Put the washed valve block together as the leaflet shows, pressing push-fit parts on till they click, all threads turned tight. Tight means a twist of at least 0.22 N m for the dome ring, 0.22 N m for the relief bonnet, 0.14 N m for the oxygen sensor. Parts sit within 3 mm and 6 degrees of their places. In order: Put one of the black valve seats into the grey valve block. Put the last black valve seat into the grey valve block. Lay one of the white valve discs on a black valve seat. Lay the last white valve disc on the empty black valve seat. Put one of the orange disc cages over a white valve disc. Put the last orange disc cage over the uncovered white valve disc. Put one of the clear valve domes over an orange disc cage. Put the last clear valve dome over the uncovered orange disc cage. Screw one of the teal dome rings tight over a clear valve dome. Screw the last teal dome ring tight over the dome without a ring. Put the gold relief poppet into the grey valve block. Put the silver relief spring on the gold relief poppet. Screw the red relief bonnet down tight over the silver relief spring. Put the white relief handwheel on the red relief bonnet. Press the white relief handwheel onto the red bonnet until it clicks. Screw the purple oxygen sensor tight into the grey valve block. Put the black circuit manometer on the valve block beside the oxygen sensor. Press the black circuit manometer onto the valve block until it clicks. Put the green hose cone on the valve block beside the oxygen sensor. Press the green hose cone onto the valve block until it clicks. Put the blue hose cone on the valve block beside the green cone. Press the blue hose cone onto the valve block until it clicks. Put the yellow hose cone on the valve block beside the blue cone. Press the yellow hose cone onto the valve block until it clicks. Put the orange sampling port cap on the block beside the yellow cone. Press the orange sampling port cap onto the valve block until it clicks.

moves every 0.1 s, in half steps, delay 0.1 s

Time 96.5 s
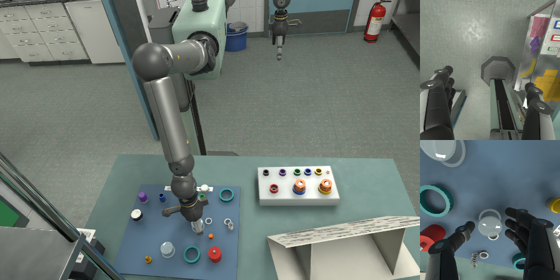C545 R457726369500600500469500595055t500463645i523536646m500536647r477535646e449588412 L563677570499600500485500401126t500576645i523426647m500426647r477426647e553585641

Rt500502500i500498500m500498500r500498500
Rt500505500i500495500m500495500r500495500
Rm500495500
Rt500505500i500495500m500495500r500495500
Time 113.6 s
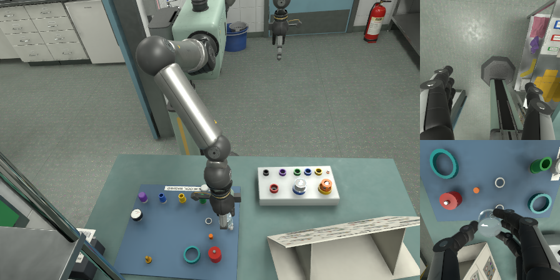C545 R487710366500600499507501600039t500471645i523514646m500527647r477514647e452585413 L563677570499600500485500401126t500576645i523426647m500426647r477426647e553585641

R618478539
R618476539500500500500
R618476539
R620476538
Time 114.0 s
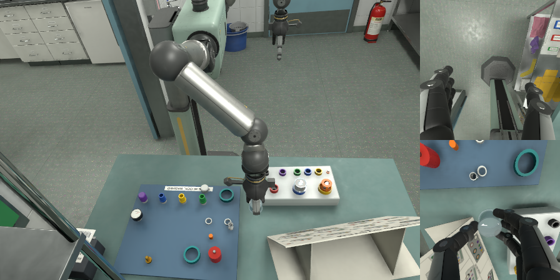C545 R514706374500600500508500600039t500471645i523514646m500527647r477514647e461587410 L563677570499600500485500401126t500576645i523426647m500426647r477426647e553585641

R618478539
R621478540e589510496
R621480540
R622484542
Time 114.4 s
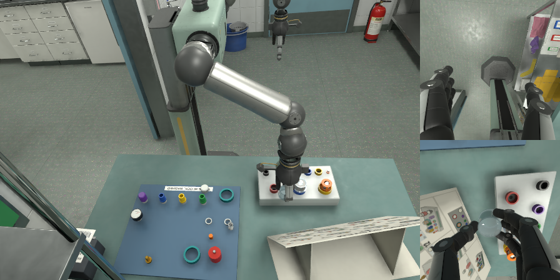C545 R540702381499600500508500600039t500471645i523514646m500527647r477514647e476591407 L563677570499600500485500401126t500576645i523426647m500426647r477426647e553585641

R620490543
R609494539500498500500
R596496534t500507499i500497500m500495499r500495498
R575500527t500506499m500496499
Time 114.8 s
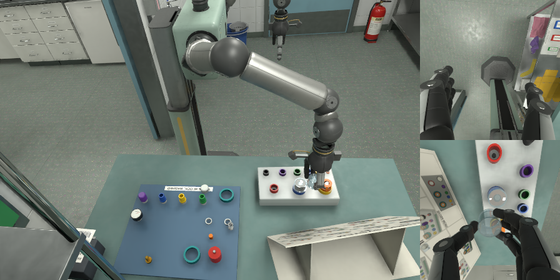C545 R565701389499600500507500600039t500471645i523514646m500527647r477514647e499591412 L563677570499600500485500401126t500576645i523426647m500426647r477426647e553585641

R551506520
R526512512r500496499
R510514506i500498499
R501508502
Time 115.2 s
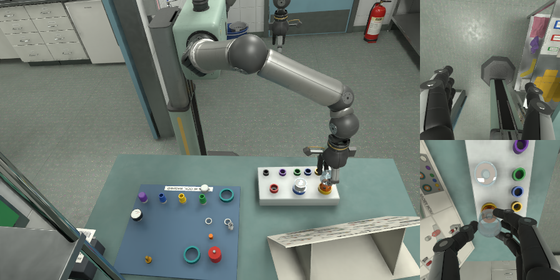C545 R575703393499600500507500600038t500471645i523514647m500527646r477514647e510593416 L563677571499600500485500401126t500576645i523426647m500426647r477426647e553585641

R498502501
hold
hold
hold
hold
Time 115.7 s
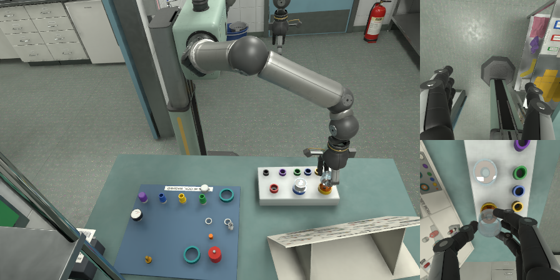C545 R575704392500600500507500600038t500471645i523514647m500527646r477514647e511594416 L563677570499600500485500401126t500576645i523426647m500426647r477426647e553585641

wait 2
R498500501502500499500
R497504499504500498500
R498508501
R498508501
R499506503
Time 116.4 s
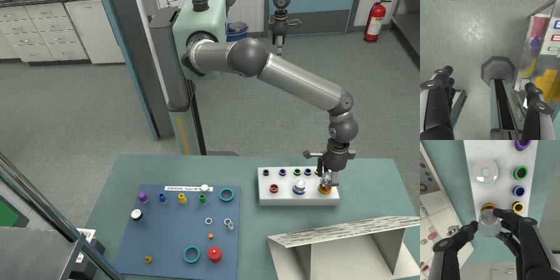C545 R575705392500600502507498600038t500471645i523514647m500527646r477514647e511595415 L563677570499600500485500401126t500576645i523426647m500426647r477426647e553585641

R499506503
R499508503
R496508502
R496508502
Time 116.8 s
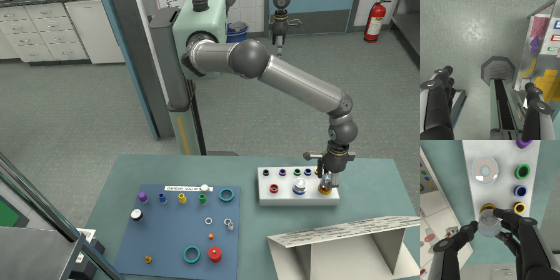C545 R575708392500600501507499600038t500471645i523514647m500527646r477514647e511596415 L563677570499600500485500401126t500576645i523426647m500426647r477426647e553585641

R498508501
R499506503
R499506503
R497508504
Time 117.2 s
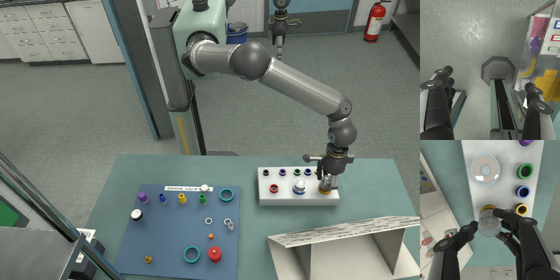C545 R575710392500600501507499600038t500471645i523514647m500527646r477514647e512597415 L563677570499600500485500401126t500576645i523426647m500426647r477426647e553585641

R497508504
R499508503
R498508501
R498506501
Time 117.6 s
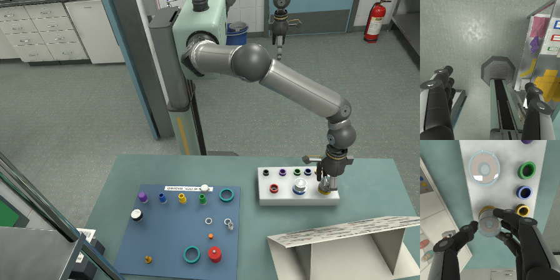C545 R575712392500600501507499600038t500471645i523514647m500527646r477514647e513598415 L563677570499600500485500401126t500576645i523426647m500426647r477426647e553585641

R497504504
R497502504
hold
R498498501t500508498i500497499m500495499r500495498
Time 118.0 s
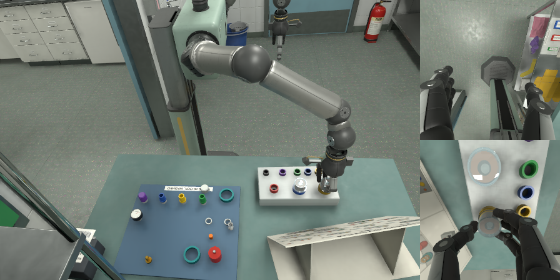C545 R575713392501600501507499600038t500471645i523514647m500527646r477514647e513599415 L563677571499600500485500401126t500576645i523426647m500426647r477426647e553585641

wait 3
R497498504
hold
Rt500504499i500498499m500497499r500497499
Rt500501500i500499500m500499500r500499500
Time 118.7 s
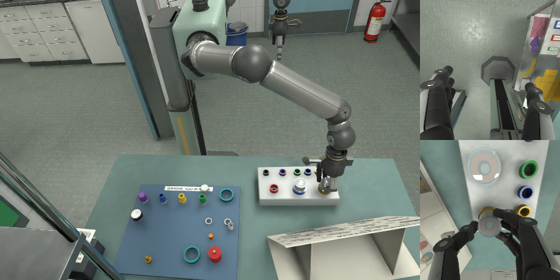C545 R575713392500600501507499600039t500470645i523514647m500527646r477514647e513599415 L563677570499600500485500401126t500576645i523426647m500426647r477426647e553585641

Rt500499500i500501500m500501500r500501500
hold
Rt500499500i500502500m500501500r500501500
Rt500499500i500502500m500502500r500502500
Rt500495500i500506500m500505500r500505500
Rt500492500i500513500m500508500r500514500
Rt500492500i500516500m500507500r500516500
Rt500496500i500513500r500514500
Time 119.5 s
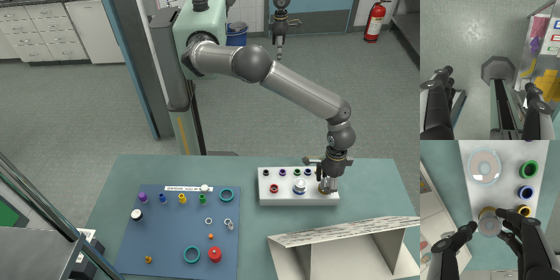C545 R575713392500600501507499600049t500466645i523521647m500532646r477520647e513599415 L563677570499600500485500401126t500576645i523426647m500426647r477426647e553585641

Rt500499500m500501500
Rt500501500m500499500r500503500
R494490501t500497500i500505500m500503500r500505500
R488476499t500494500i500508500m500506500r500508500
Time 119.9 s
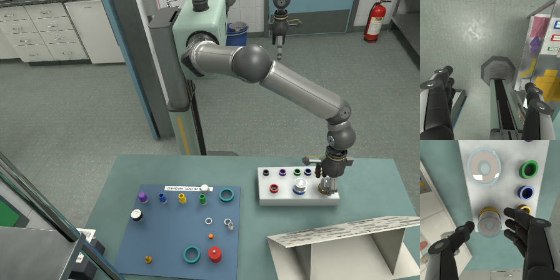C545 R575713392500600501507499600056t500462645i523533647m500536646r477533647e513599415 L563677570499600500485500401126t500576645i523426647m500426647r477426647e553585641

R477462493500496500500t500493500i500508500m500507500r500508500
R460454486500486500500t500496500
R436460477499472498500t500498500r500503500
R409478466499458498500
